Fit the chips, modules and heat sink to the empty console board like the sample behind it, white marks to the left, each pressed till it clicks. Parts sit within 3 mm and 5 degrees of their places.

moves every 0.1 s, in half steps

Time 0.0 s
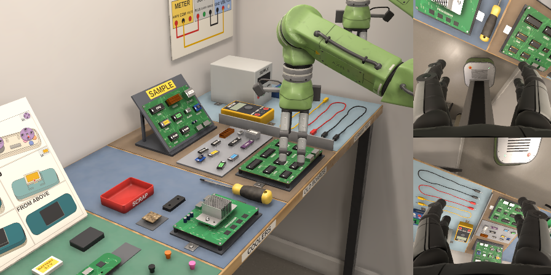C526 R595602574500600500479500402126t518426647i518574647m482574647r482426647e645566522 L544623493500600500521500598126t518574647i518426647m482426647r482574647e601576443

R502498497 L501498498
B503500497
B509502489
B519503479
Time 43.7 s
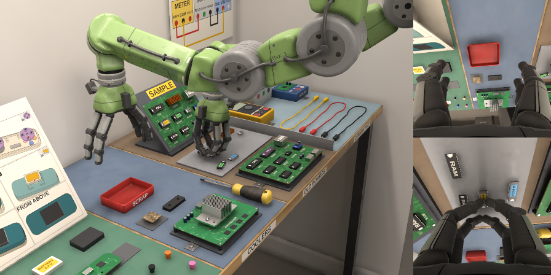C526 R498657554491599489576500435000t518496646i518512647m482506646r482495646e577582540 L447627505500600500566500575126t518574647i518426647m482426647r482574647e516574472

Rr500515492
R504500501
R504490501t500511494
R506476499
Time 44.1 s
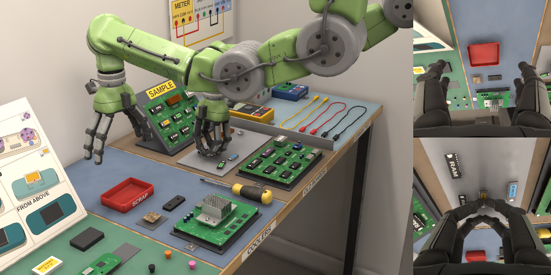C526 R498657554491599489576500435000t518496646i518512647m482506646r482495646e578582540 L447627505500600500566500575126t518574647i518426647m482426647r482574647e516574472

R512460493
R524452482500498500500
R542456465500496500500
R558468452500496500500
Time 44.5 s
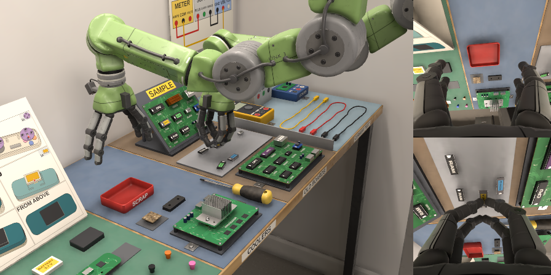C526 R502648551490599489577501436000t518496646i518512647m482506646r482495646e584583538 L447627505500600500566500575126t518574647i518426647m482426647r482574647e516574472

R572482442500494500500
R579490434498494499500
R584498431499492497500
R584502431499492497500
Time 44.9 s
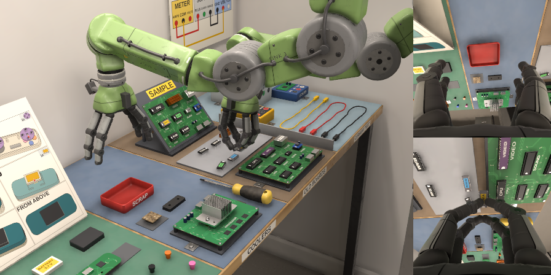C526 R516645539491599489579501439000t518496646i518512647m482506646r482495646e600587532 L447627505500600500566500575126t518574647i518426647m482426647r482574647e516574472

R575506437498494499500
R564510446498496499500
R547516461500496500500
R532520473500496500500
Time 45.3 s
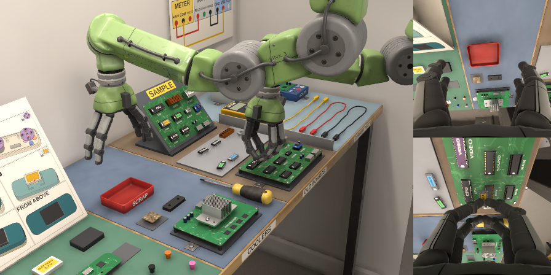C526 R531647526492599489582501443000t518496646i518512647m482506646r482495646e613589529 L447627505500600500566500575126t518574647i518426647m482426647r482574647e516574472

R518520488
R508518495
R503512499
R500506500
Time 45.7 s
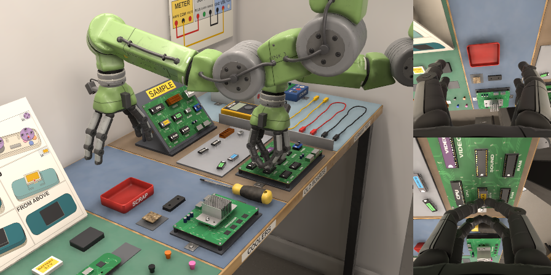C526 R533651525492599489582500443000t518496646i518512647m482506646r482495646e616590529 L447627505500600500566500575126t518574647i518426647m482426647r482574647e516574472

hold
R503500499
hold
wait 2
R502502501
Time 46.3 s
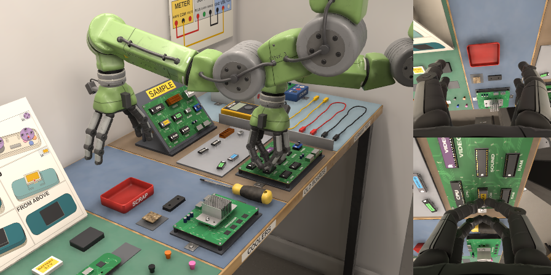C526 R533651525492599489582500443000t518496646i518512647m482506646r482495646e615590529 L447627505500600500566500575126t518574647i518426647m482426647r482574647e516574472

R500504500
R500506500
R503508499
R504512501
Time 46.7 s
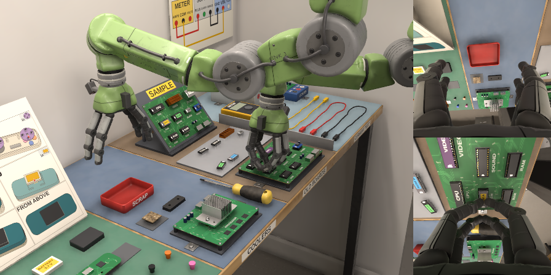C526 R533653525492599489582500443000t518496646i518512647m482506646r482495646e615590529 L447627505500600500566500575126t518574647i518426647m482426647r482574647e516574472

R503514499
R504520501
R506526499
R506530499498500499500
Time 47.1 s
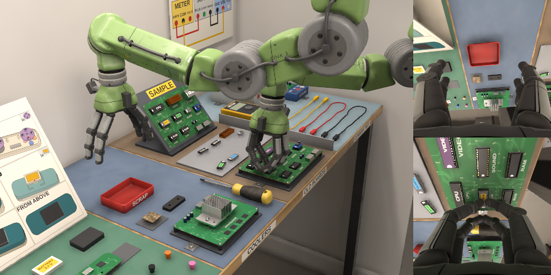C526 R533653525491599489582501443001t518496646i518513646m482506646r482495646e615590529 L447627505500600500566500575126t518574647i518426647m482426647r482574647e516574472

R507532500
hold
hold
R508508498t500508496i500483494m500487494r500512494
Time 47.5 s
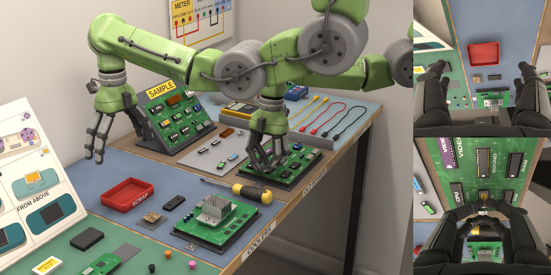C526 R533654525492599490582501443001t518497645i518513646m482506646r482495646e614590529 L447627505500600500566500575126t518574647i518426647m482426647r482574647e516574472

R506486499t500499499i500492498m500497498r500502498
R495474504497496501500t500489500i500503500m500509500r500490500
R479468510499494502500t500486501i500509501m500513501r500487501
R464476519499490502500r500488501
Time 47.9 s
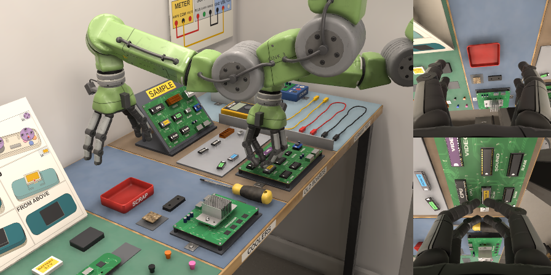C526 R531650526493599488584500445011t518486646i518513646m482512646r482488646e613590529 L447627505500600500566500575126t518574647i518426647m482426647r482574647e516574472

R445482526499484502500
R427490531500480500500
R417498536500480500500
R421504537502480501500
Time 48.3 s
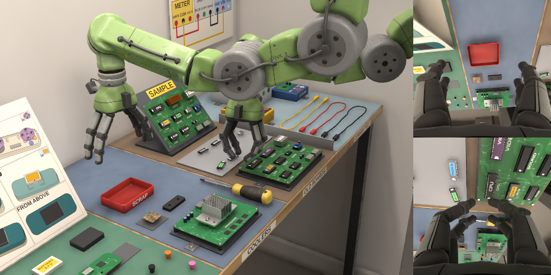C526 R516648532494599487590499456022t518481647i518519647m482519647r482481646e597587531 L447627505500600500566500575126t518574647i518426647m482426647r482574647e516574472

R434508531502482501500
R454512520502488501500
R471516512501492503500
R488518504
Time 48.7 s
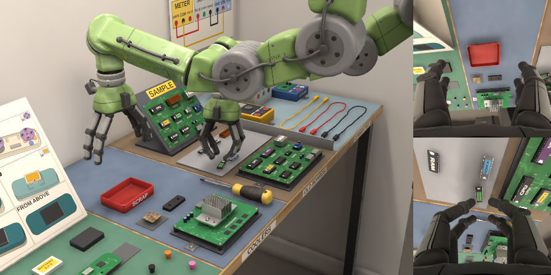C526 R505651537496599487594499466022t518481647i518519647m482519647r482481646e584584534 L447627505500600500566500575126t518574647i518426647m482426647r482574647e516574472

R497516498
R501512496
R501506496
hold
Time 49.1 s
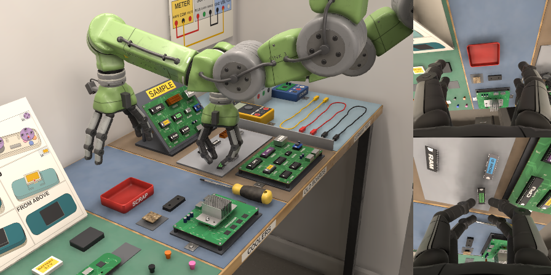C526 R504654536495599487594500466022t518481647i518519647m482519647r482481646e583584534 L447627505500600500566500575126t518574647i518426647m482426647r482574647e516574472

R503500499
hold
hold
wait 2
R504508501t500505500i500495500m500495500r500505500
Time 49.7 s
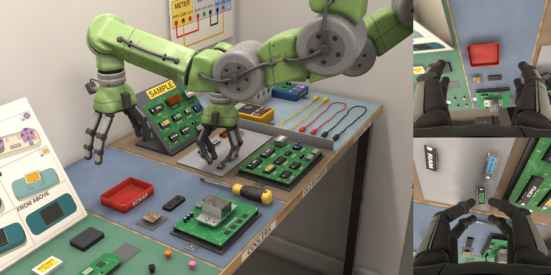C526 R504654536495599487594500466022t518481647i518519647m482519647r482481646e584585534 L447627505500600500566500575126t518574647i518426647m482426647r482574647e516574472

R506518499
R506520499t500506500i500495500m500495500r500505500
R503512499t500505500i500495500m500495500r500505500
R502506501500502500500t500505500i500495500m500495500r500505500
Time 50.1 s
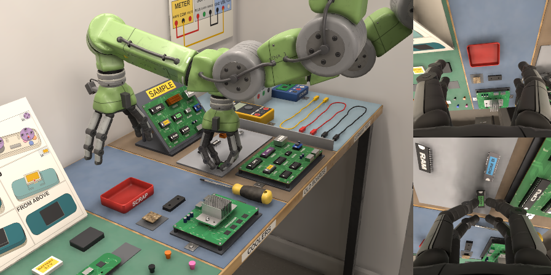C526 R504657536495599487594500466008t518489647i518513647m482512647r482487647e584585534 L447627505500600500566500575126t518574647i518426647m482426647r482574647e516574472

Rt500505500i500495500m500495500r500505500
Rt500505500i500495500m500495500r500505500
Rt500506500i500500499m500495500r500505500
Ri500500499m500495500r500505500
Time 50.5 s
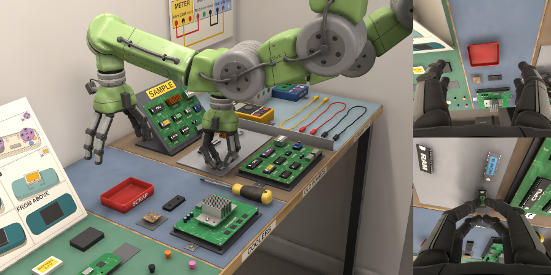C526 R504657536495599487594500465003t518493648i518512647m482507647r482493647e583585534 L447627505500600500566500575126t518574647i518426647m482426647r482574647e516574472

Rt500506497i500491496m500494497r500506497
Rt501508496i500484495m500490495r500510495
Rt501507496i500484494m500489494r500511494
Rt500508496i500483494m500488494r500512494
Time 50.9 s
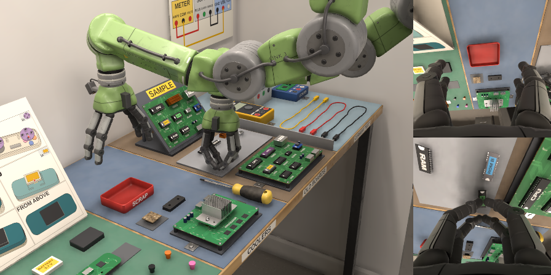C526 R504657536495599487594500465000t518494647i518510647m482505646r482494646e583585534 L447627505500600500566500575126t518574647i518426647m482426647r482574647e516574472

Rt500510495i500482493m500487494r500513494
Ri500481492m500486493r500514493
R503490499t500512494i500480491m500485492r500515492
R504476501500502500500
R508460503500512500500
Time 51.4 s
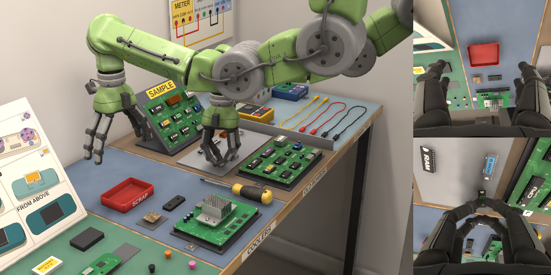C526 R505654536495599487593500464000t518494647i518510648m482505646r482495646e584585534 L447627505500600500566500575126t518574647i518426647m482426647r482574647e516574472

R518452502500530500500
R527456503500554500500
R538468504500576500500
R546482506500596500500
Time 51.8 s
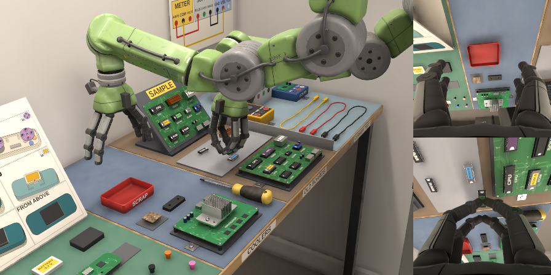C526 R510646537490599491569500427000t518494647i518510648m482505646r482495646e592586533 L447627505500600500566500575126t518574647i518426647m482426647r482574647e516574472

R551490507500608500500
R551496507500614500500
R551498507498616499500
R552500508498616499500
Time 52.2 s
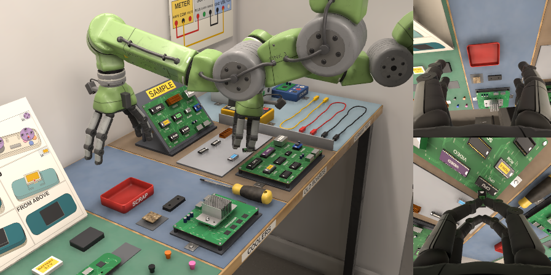C526 R521645539486599501493500400000t518494647i518510648m482505646r482495646e605590530 L447627505500600500566500575126t518574647i518426647m482426647r482574647e516574472

R552500508500616500500
R551500507500616500500
R552500505498616499500
R551500507498614499500
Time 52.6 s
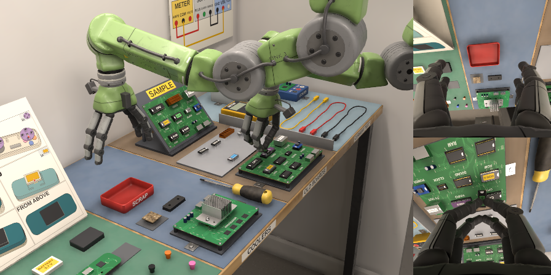C526 R530645541490599510428499430000t518494647i518510648m482505646r482495646e613592529 L447627505500600500566500575126t518574647i518426647m482426647r482574647e516574472

R551502507501616498500
R549502508501616498500
R548502507500614500500
R545504508500604500500
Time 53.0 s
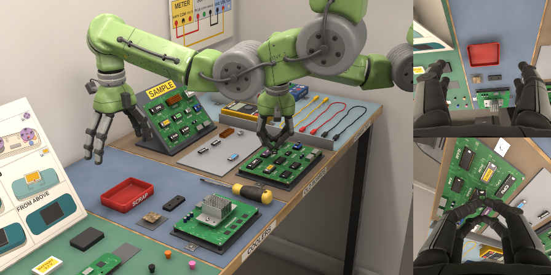C526 R541646542502599514401500516000t518494647i518510648m482505646r482495646e616593529 L447627505500600500566500575126t518574647i518426647m482426647r482574647e516574472

R539508506500590500500
R530514505500566500500
R519520503500544500500
R511520502500522500500
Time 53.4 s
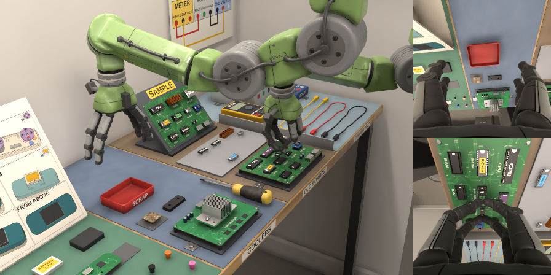C526 R547649543507599512417500556000t518494647i518510648m482505646r482495646e619594529 L447627505500600500566500575126t518574647i518426647m482426647r482574647e516574472

R504518501
R503512499
R501506498
hold
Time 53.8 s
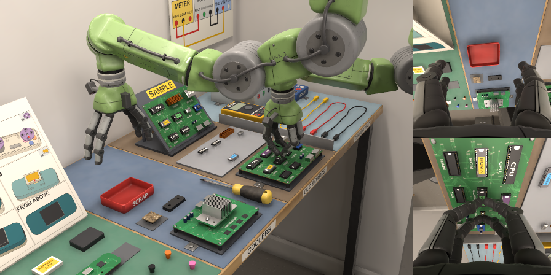C526 R547651543508599512418500557000t518494647i518510648m482505646r482495646e619595529 L447627505500600500566500575126t518574647i518426647m482426647r482574647e516574472

R503500499500500500500
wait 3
R502502501
R502504501500502500500
R501506498
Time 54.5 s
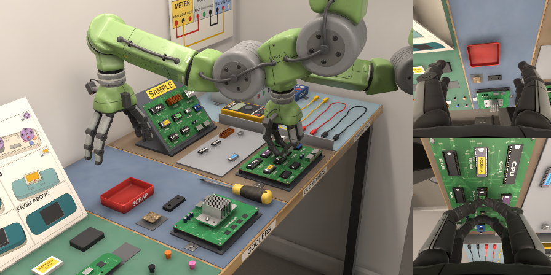C526 R547652544508599511418500557000t518494647i518510648m482505646r482495646e619595529 L447627505500600500566500575126t518574647i518426647m482426647r482574647e516574472

R503508499
R503512499
R504514501
R507520500
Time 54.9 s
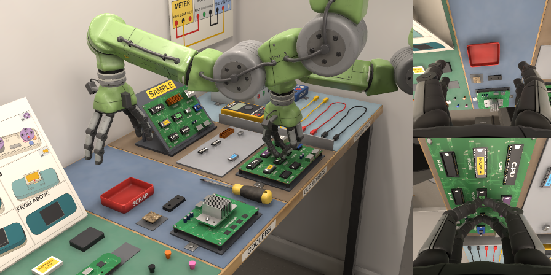C526 R547653544507599511418499558000t518494647i518510647m482505646r482495646e619595529 L447627505500600500566500575126t518574647i518426647m482426647r482574647e516574472

R507526500
R509530501
R509532501
hold
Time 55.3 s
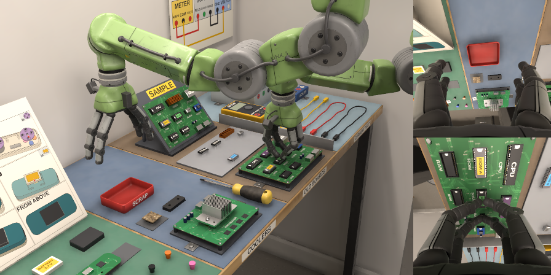C526 R547654544506599511418498558000t518493646i518509647m482505646r482495646e619595529 L447627505500600500566500575126t518574647i518426647m482426647r482574647e516574472

hold
hold
R509508501t500510496i500483493m500487494r500512494
R506488502t500501498i500494496m500498497r500502497
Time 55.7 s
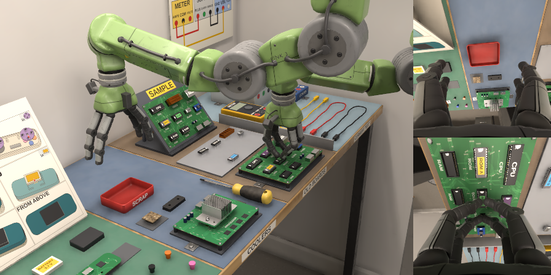C526 R547653544507599510418499557000t518495646i518510647m482505646r482494646e619595529 L447627505500600500566500575126t518574647i518426647m482426647r482574647e516574472

R495476511t500491500i500505499m500509500r500491500
R480468520t500486501i500509500m500513501r500487501
R458476535
R436482551m500507501
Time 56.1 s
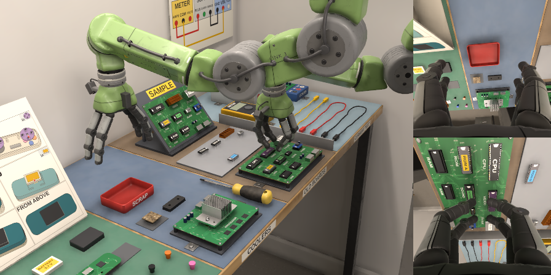C526 R540648549508599511418500557020t518481647i518517647m482517646r482482646e613594530 L447627505500600500566500575126t518574647i518426647m482426647r482574647e516574472

R414490566i500503500
R401494574
R399498577
R402500577
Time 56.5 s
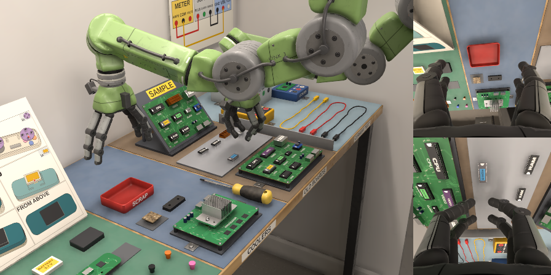C526 R520648565509599511418501558022t518481647i518519646m482519647r482481646e592591536 L447627505500600500566500575126t518574647i518426647m482426647r482574647e516574472

R412504569
R426508559
R445514543
R464518529
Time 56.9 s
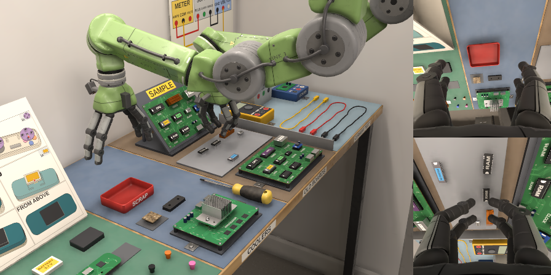C526 R505650576509599511418501558023t518481647i518519646m482519647r482481646e574583544 L447627505500600500566500575126t518574647i518426647m482426647r482574647e516574472

R487520516
R502516508
R507512504
hold
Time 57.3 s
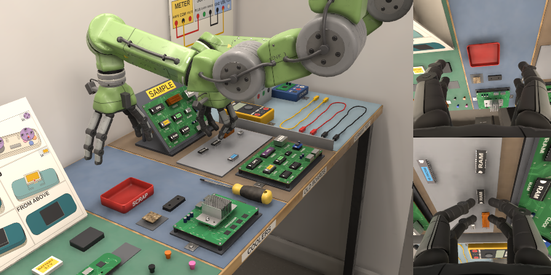C526 R504653578508599511418500558023t518481647i518519646m482519647r482481646e572582545 L447627505500600500566500575126t518574647i518426647m482426647r482574647e516574472

R504502501
hold
hold
hold
R504508501t500506500i500495500m500495500r500505500
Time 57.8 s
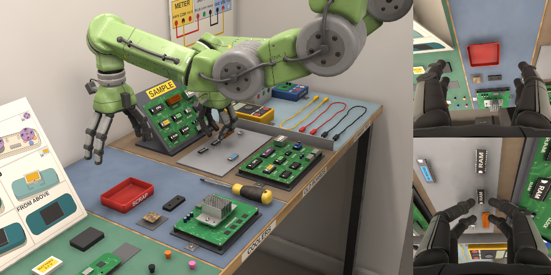C526 R504654578508599511418500558023t518481647i518519646m482519647r482481646e572582545 L447627505500600500566500575126t518574647i518426647m482426647r482574647e516574472

R506518502
R507518500t500506500i500495500m500495500r500505500
R504512501t500506500i500495500m500495500r500505500
R503506499t500506500i500495500m500495500r500505500
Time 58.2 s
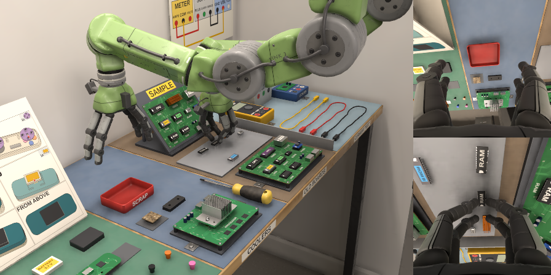C526 R505657578508599511418500558009t518488647i518513647m482513647r482487647e572582546 L447627505500600500566500575126t518574647i518426647m482426647r482574647e516574472

Rt500506500i500495500m500495500r500505500
Rt500499500i500500499m500495500r500505500
Rt500499499i500500499m500495500r500505500
Rt500502499i500498499m500497500r500503500
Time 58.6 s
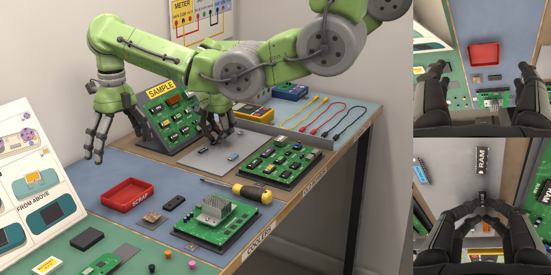C526 R505657578508599511418500557007t518490647i518513646m482508647r482492647e572582546 L447627505500600500566500575126t518574647i518426647m482426647r482574647e516574472

Rt500508498i500492498m500494497r500505497
R503500499t500509497i500490497m500492496r500507496
Ri500490497
Rt500506497i500490496m500492496r500508496
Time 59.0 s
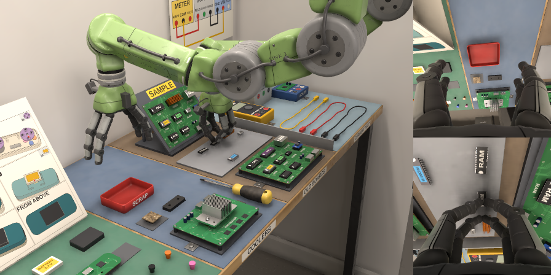C526 R505657578508599511418500558000t518494646i518510646m482506646r482494646e572582546 L447627505500600500566500575126t518574647i518426647m482426647r482574647e516574472

Rt500507497i500489496m500491496r500509496
R504500501t500508496i500487495m500490495r500511495
R504490501t500509496i500486494m500488494r500512494
R504476498500498500500t500510495i500485493m500487493r500513494
R507458490500486500500t500511495i500484492m500486493r500514493
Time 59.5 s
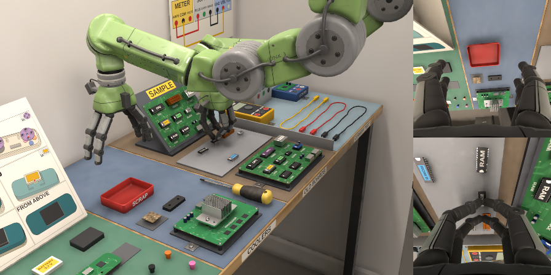C526 R505654578508599511417500556000t518494646i518510646m482505646r482494646e573582545 L447627505500600500566500575126t518574647i518426647m482426647r482574647e516574472

R516450479500472500500
R526458464500450500500
R533470453500430500500
R542480439500410500500
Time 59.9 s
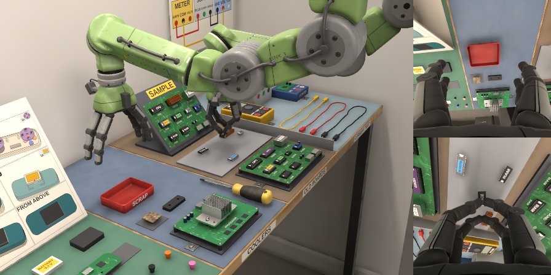C526 R510646570502599514402499519000t518494646i518510646m482505646r482494645e581587540 L447627505500600500566500575126t518574647i518426647m482426647r482574647e516574472

R547488432501398498500
R549496429501394498500
R549500429498392499500
R549500429498392499500
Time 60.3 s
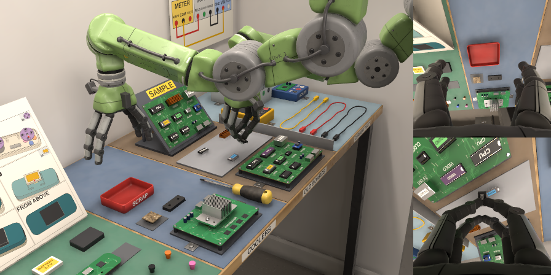C526 R519645555492599512416500445000t518494646i518510646m482505646r482494645e598592533 L447627505500600500566500575126t518574647i518426647m482426647r482574647e516574472

R548500431500392500500
R548500431500394500500
R548500431500394500500
R548500431498392499500
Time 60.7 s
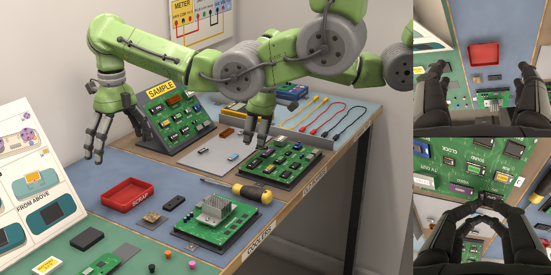C526 R529645540486599503479500402000t518494646i518510646m482505646r482494645e612593530 L447627505500600500566500575126t518574647i518426647m482426647r482574647e516574472

R546500430498392499500
R545502431500394500500
R545502431500394500500
R541504438500404500500
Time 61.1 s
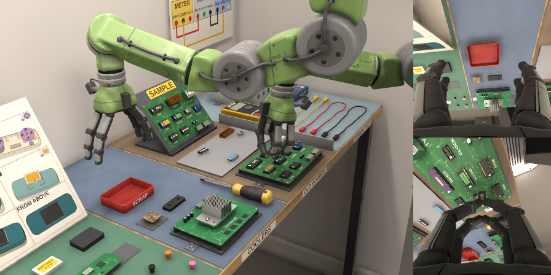C526 R538646526488599493553500415000t518494646i518510646m482505646r482494645e622592529 L447627505500600500566500575126t518574647i518426647m482426647r482574647e516574472

R535508446500418500500
R528514461498438499500
R519518474498460499500
R509520487500480500500
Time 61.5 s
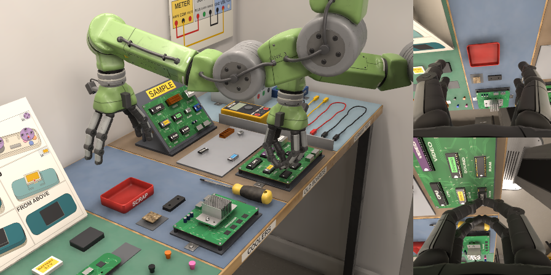C526 R543649518492599489582500442000t518494646i518510646m482505646r482494645e625591529 L447627505500600500566500575126t518574647i518426647m482426647r482574647e516574472

R503520495
R503512499
R503506499497500501500
hold
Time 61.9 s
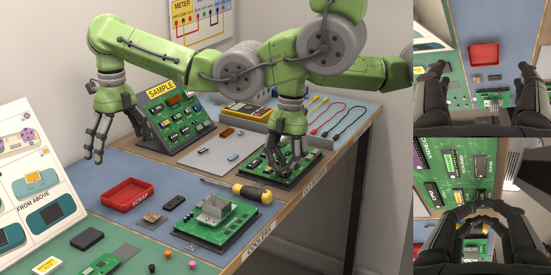C526 R543651518492599488582500443000t518494646i518510646m482505646r482494645e625592529 L447627505500600500566500575126t518574647i518426647m482426647r482574647e516574472

R502500501500500500500
hold
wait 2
R500500500500502500500
R497500501502504501500
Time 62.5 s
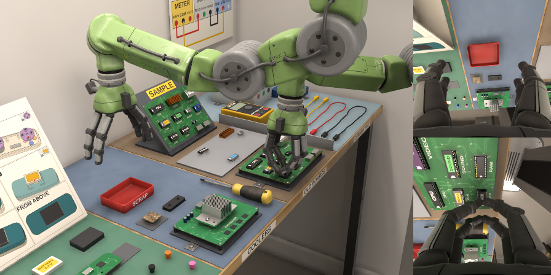C526 R543651518492599488582500443000t518494646i518510646m482505646r482494645e625592529 L447627505500600500566500575126t518574647i518426647m482426647r482574647e516574472

R500502500
R503504499
R503506499
R503508499
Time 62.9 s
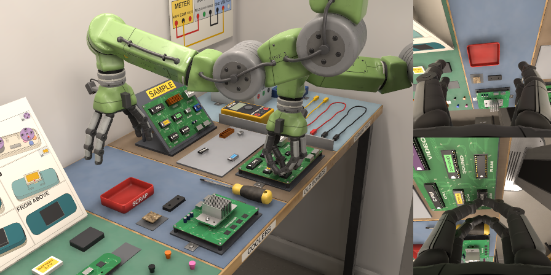C526 R542652518492599489581500442000t518494646i518510646m482505646r482494645e625592529 L447627505500600500566500575126t518574647i518426647m482426647r482574647e516574472

R503512499
R503514499
R504518501
R506524502
